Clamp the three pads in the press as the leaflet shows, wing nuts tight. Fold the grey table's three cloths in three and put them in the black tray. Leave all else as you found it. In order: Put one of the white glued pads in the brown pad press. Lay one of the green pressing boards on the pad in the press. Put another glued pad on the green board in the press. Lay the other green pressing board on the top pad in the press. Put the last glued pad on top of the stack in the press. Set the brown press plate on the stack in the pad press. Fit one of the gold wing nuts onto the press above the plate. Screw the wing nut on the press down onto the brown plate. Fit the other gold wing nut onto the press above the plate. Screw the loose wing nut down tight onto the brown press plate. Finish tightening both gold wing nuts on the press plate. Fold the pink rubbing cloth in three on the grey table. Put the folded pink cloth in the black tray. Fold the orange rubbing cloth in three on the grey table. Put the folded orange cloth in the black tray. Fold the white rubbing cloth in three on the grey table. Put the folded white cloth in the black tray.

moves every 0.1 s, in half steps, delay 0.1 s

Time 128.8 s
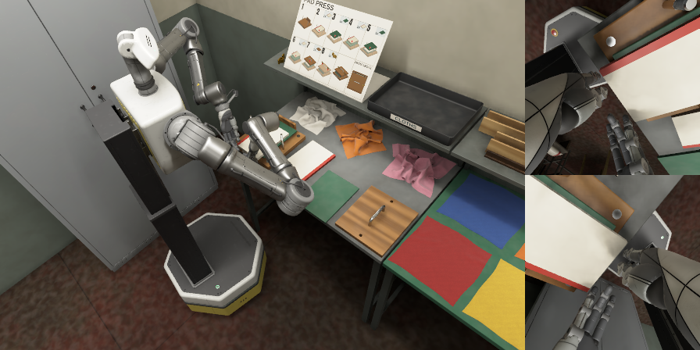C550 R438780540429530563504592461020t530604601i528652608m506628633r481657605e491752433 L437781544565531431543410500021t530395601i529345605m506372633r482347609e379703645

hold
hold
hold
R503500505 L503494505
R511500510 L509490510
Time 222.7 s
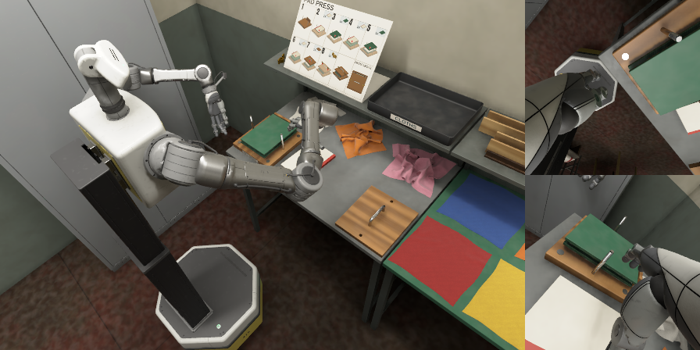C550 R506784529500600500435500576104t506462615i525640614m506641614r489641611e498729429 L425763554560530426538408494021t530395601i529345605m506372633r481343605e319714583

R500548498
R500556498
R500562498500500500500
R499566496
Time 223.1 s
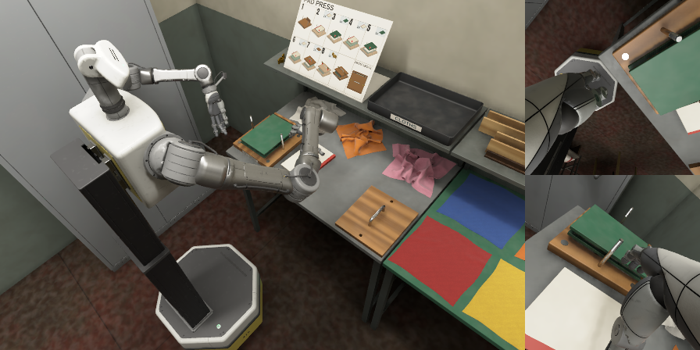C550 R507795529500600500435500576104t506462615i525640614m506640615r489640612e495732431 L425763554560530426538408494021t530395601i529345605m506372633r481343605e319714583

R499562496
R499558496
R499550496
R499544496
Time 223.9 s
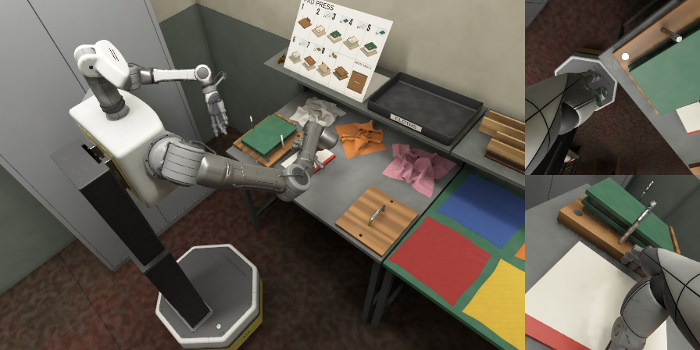C550 R507815529500600500435500576104t506462615i525640614m506640615r489640612e488738437 L425763554560530426538408494021t530395601i529345605m506372633r481343605e319713583

R500510498
hold
R498498498
hold
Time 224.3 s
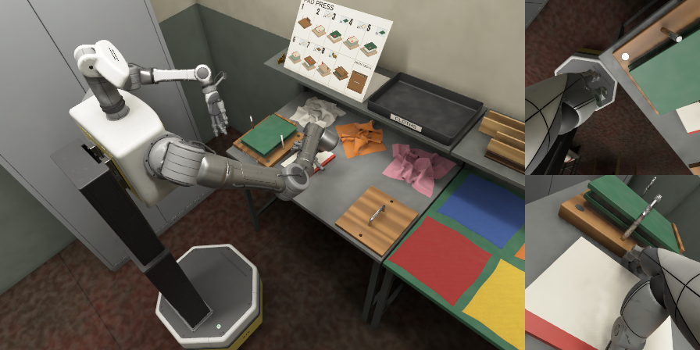C550 R507817529500600500435500576104t506462615i525640614m506640615r489640612e488738438 L425763554560530426538408494021t530395601i529345605m506372633r481343605e319713583

hold
R498498500t500502501i500499501m500499501r500498502
Rt501506504i500495505m500495505r500495505
R496496501t500507507i500492507m500492507r500491507
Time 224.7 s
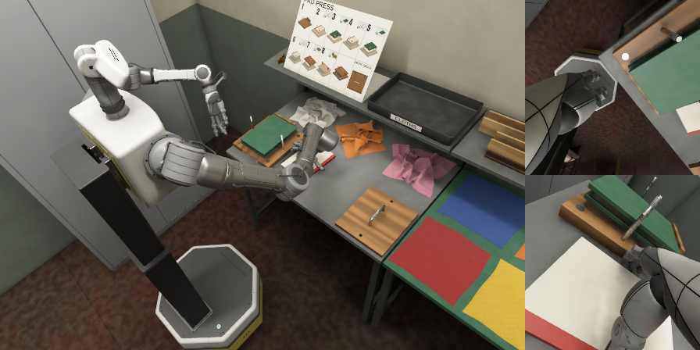C550 R507817529500600500435500576104t506464617i525638616m506639617r489638614e488738438 L425763554560530426538408494021t530395601i529345605m506372633r481343605e319714583

R496496501t501510509i500490509m500490509r500490508
Rt500504505i500489509m500489509r500489508
Rt500499498i500498502m500494505r500500501
Rt500505502i500499499m500501498r500499500
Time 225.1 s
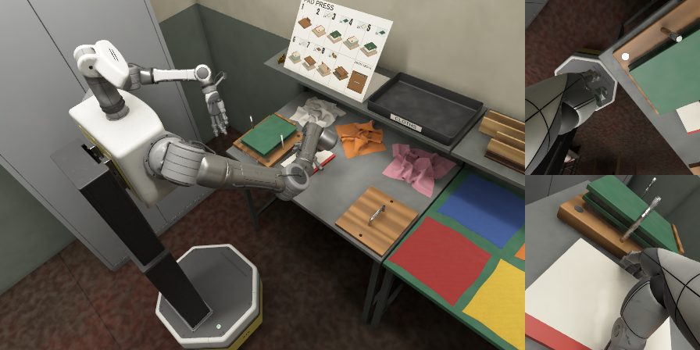C550 R506816530500600500435500576104t506466621i525630624m506629626r489629621e488738439 L425763554560530426538408494021t530395601i529345605m506372633r481343605e319714583

Rt500510505i500499499m500502496r500498501
Rt500510506i500500499m500503496r500498501
Rt500510507i499498501m500498501
Rt500509506
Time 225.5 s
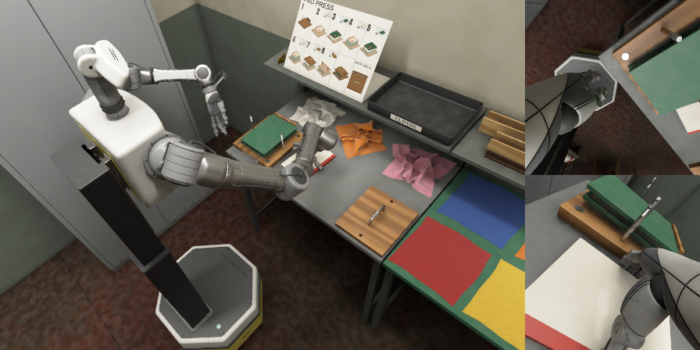C550 R506816529501600500435501576104t506469622i525631622m506632622r489631621e488738438 L425763554560530426538408494021t530395601i529345605m506372633r481343605e319714583

R499502494502508502500t500508506i500497502r500497501
R500502490502518502500t500508505
R502502486502524500500t500509505i500497502
R503502482502530500500t499507504i499495503m500496501r500496502
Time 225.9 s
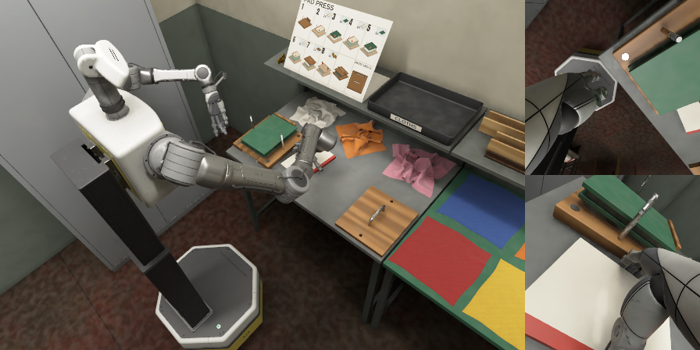C550 R507816529501600499443501582104t506470624i525632622m507632623r489631620e488740434 L425763554560530426538408494021t530395601i529345605m506372633r481343605e319714583

R506502479502534502500t499509505
R506502475502536502500t499509504i499494503r499495502
R509504471502538500500t499508503i499492503m500495501r499493503
R510502467502538500500t499510505
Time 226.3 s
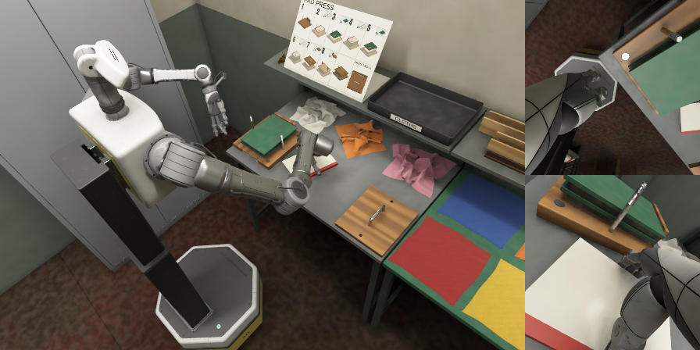C550 R508816524501600499464501593104t506469623i525630623m507631623r489630620e486744424 L425763554560530426538408494021t530395601i529345605m506372633r481343605e319714583

R509502469502536500500t499512506i500495502r500496502
R509502471502536500500t499512506
R508502477502538500500t499512506
R505502481502538500500t499512506r500496502
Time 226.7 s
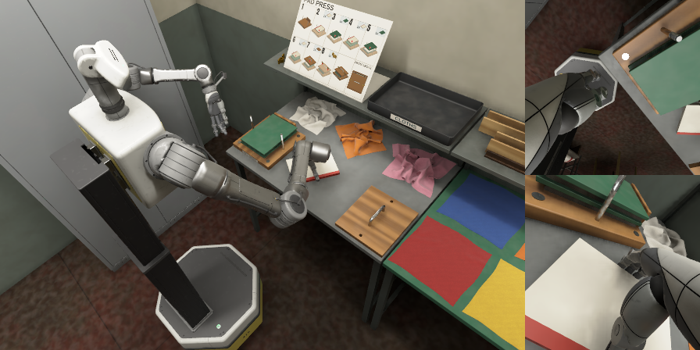C550 R510816519500600499489501599104t506469623i525630623m507630623r489630621e482749415 L425763554560530426538408494021t530395601i529345605m506372633r481343605e319714583

R505502485502536500500t499511505m499497501
R504502488502536500500t499511505i499496502
R501502492502536500500t499511505r499495502
R498502498502538498500t499509505i499495503r499494503
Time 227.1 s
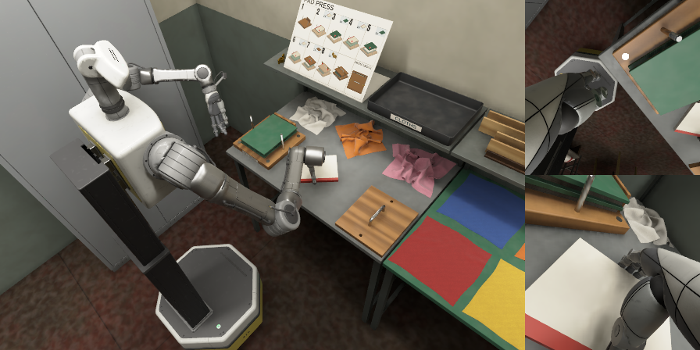C550 R511816517499600499513501599104t506471624i525631622m506631623r489631620e476754412 L425763554560530426538408494021t530395601i529345605m506372633r481343605e319714583

R500502498502538498500t499509504r500493503
R500502500502536498500t499509505
R500502500502536500500t499511505
R500502500500538500500t499512506i500497501m500498501r500496502
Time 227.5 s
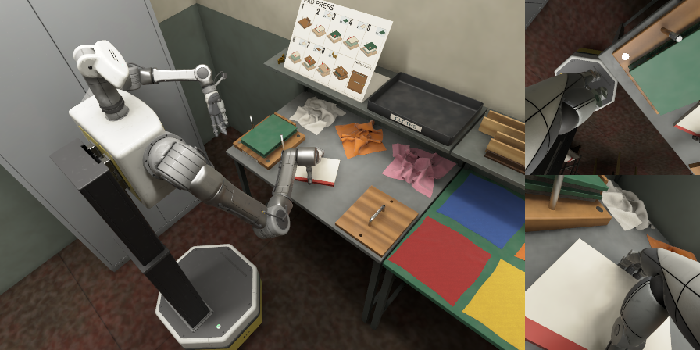C550 R511816518499600500538500593104t506468623i525629624m506630624r489629621e467760414 L425763554560530426538408494021t530395601i529345605m506372633r481343605e319714583

R500502500500538498500t499512506
R500502498500538498500t499511506r499495502
R500502498500536498500t499510505r499494503
R502502498500536498500t499510505
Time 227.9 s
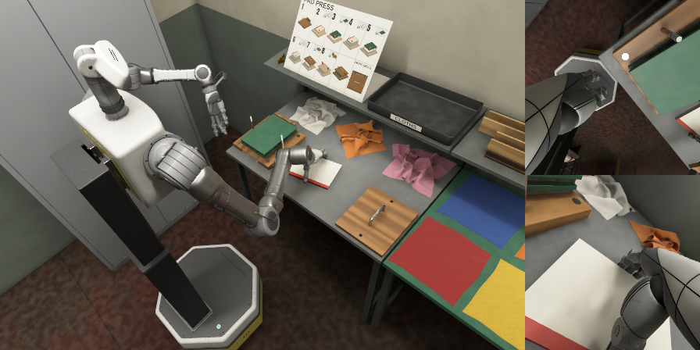C550 R512816518499600499560501580104t506469624i525630623m506630624r489630621e458764419 L425763554560530426538408494021t530395601i529345605m506372633r481343605e319714583

R502504500500538498500t498510505m500497501e465512529
R500502498500538498500t498510505r500493503
R500502498500536498500t498509505e480506525
R500504498502536498500t498509504e493500519
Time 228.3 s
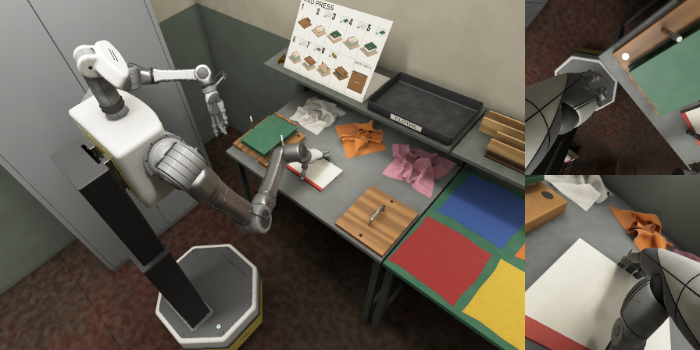C550 R512816518499600499578501562104t506470624i525630623m506631624r489630621e452766424 L425763554560530426538408494021t530395601i529345605m506372633r481343605e319714583

R502504498502538498500t498509504e501496516
R502502498500538498500t498510505e505496519
R502502498500538498500t498511505e509494522
R502502498500538498500t498510505e510492522
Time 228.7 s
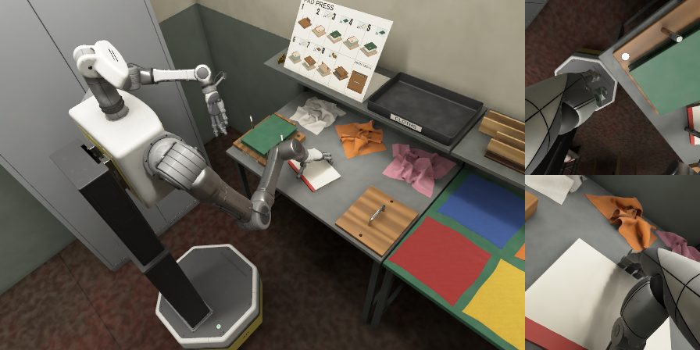C550 R512816518500600500591500541104t506469623i525629623m507630624r489629622e453765427 L425763554560530426538408494021t530395601i529345605m506372633r481343605e319714583

R503502496500538500500t498509505e510490522
R503502496500538500500t498509504r499492503e512490524
R503502496500538498500t498508504e514488527
R505504497500538498500t498507503m500495501e514488527
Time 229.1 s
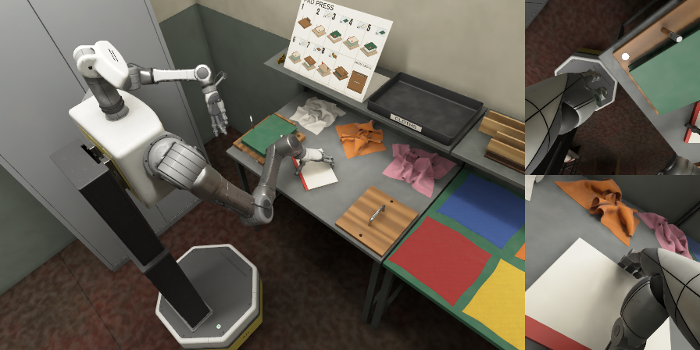C550 R513816518499600500599501516104t506470624i525631623m506631623r489630621e456763431 L425763554560530426538408494021t530395601i529345605m506372633r481343605e319714583

R505504497500536498500t498507503e513486529
R503502496500538498500t498508503i499496502m500496501r500493503e511486530
R503502496500538498500t498509504m500498501
R503502496500538498500t498508504
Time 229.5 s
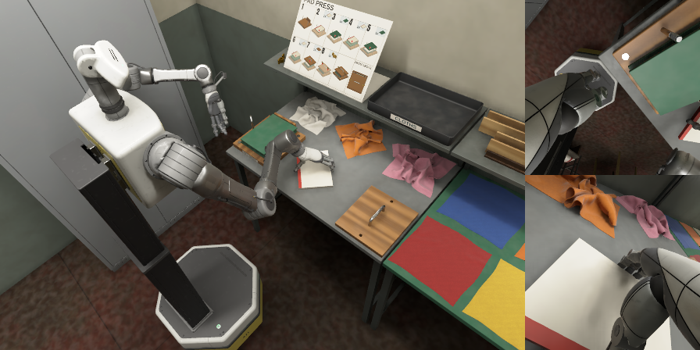C550 R513816518499600500600501491104t506471624i525631623m507631623r489631621e458761437 L425763554560530426538408494021t530395601i529345605m506372633r481343605e319714583

R503502496500538498500t498506503m500495502r499491504
R503502494498538498500t498507503
R501502496498538498500t498508504r499493503
R501502496498538498500t498508504m500497501r500493503
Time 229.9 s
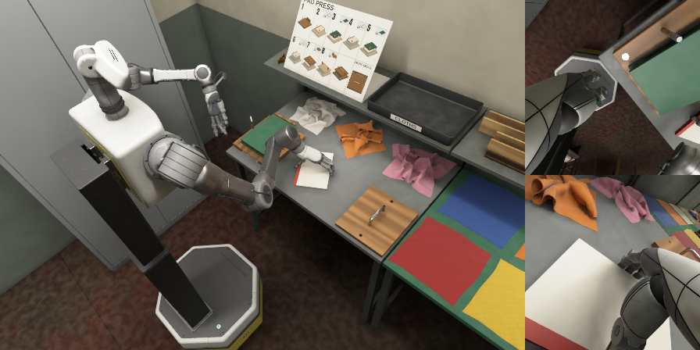C550 R514816518499600500595501469104t506469623i525630623m507630624r489629622e456760443 L425763554560530426538408494021t530395601i529345605m506372633r481343605e319714583

R501502494500538498500t498508504
R503502494500536498500t498508504
R503502494498534500500t498508504
R501502496498530500500t498508504
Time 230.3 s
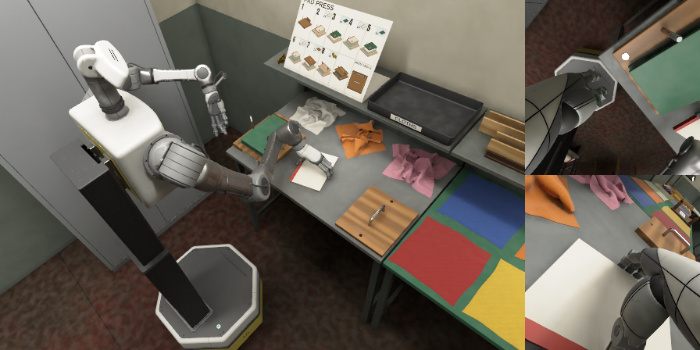C550 R514816518499600500583501445104t506469623i525630623m507630624r489629622e454757453 L425763554560530426538408494021t530395601i529345605m506372633r481343605e319714583

R501502496498528498500t498508504
R501502496500526498500t498508504
R501502494500522498500t498508504i500497501
R501502494498516500500t498508504
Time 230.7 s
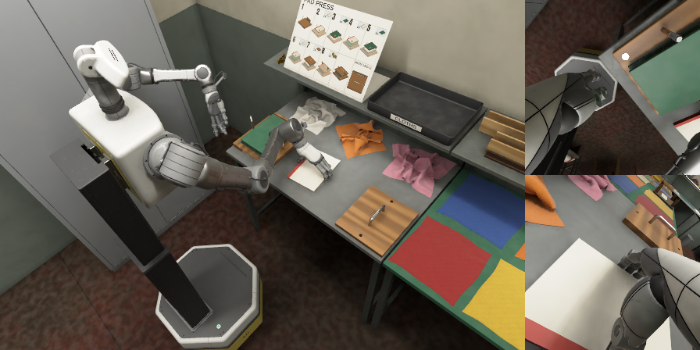C550 R515816518500600501573501432104t506469623i525630623m507630624r489629622e453754458 L425763554560530426538408494021t530395601i529345605m506372633r481343605e319714583

R501502496498510500500t498508504
Rt498508504
R499502496t498508504r499493503
Rt498508504
Rt499506503i500498501m500498501r499495502
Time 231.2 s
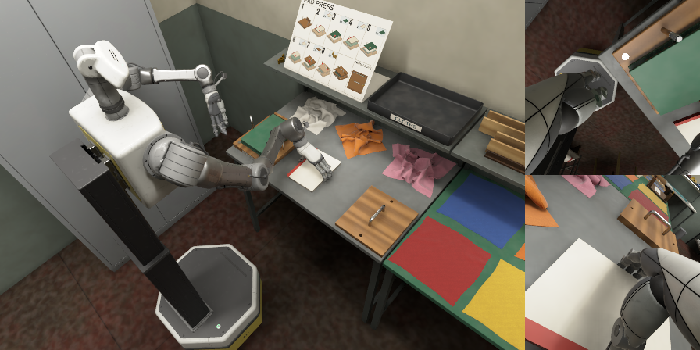C550 R515816518499600500571501429104t506469623i526630622m507631624r489630621e453753459 L425763554560530426538408494021t530395601i529345605m506372633r481343605e319714583

Rt500502501i500499500m500499500r500498501
Rt500499500i500501500m500501500r500501500
Rt500499499i500501499m500501499r500500499
Rt500498497r500500499
Rt500499497i500501499m500501499r500500499
Rt500499496i500503497m500503497r500503498
Rt500496495i500507494m500507493r500508493
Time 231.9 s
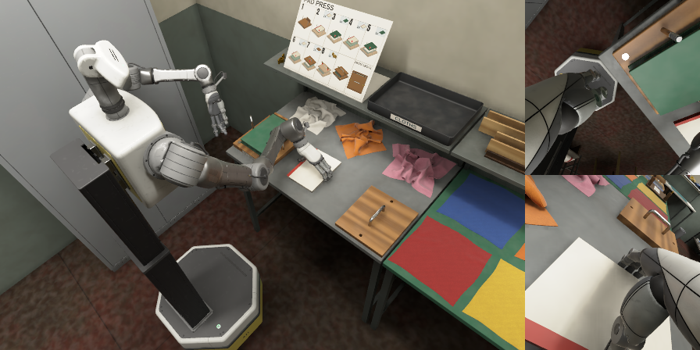C550 R515816517499600500570500429104t506466619i526632621m507633622r489632620e453753460 L425763554560530426538408494021t530395601i529345605m506372633r481343605e319714583

Rt500495494m500507493r500509491
Rt500495495i499505496
Rt500497497r500503497
Rt500498498
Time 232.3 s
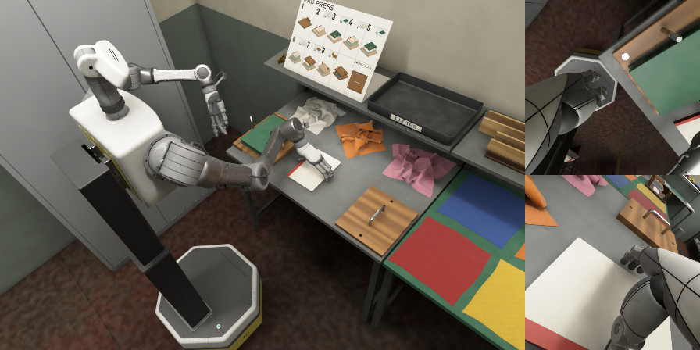C550 R515817517500600500570500429104t506463616i525639615m507639615r489641611e453753460 L425763554560530426538408494021t530395601i529345605m506372633r481343605e319714583

Rt500498499
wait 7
R503498496
hold
hold
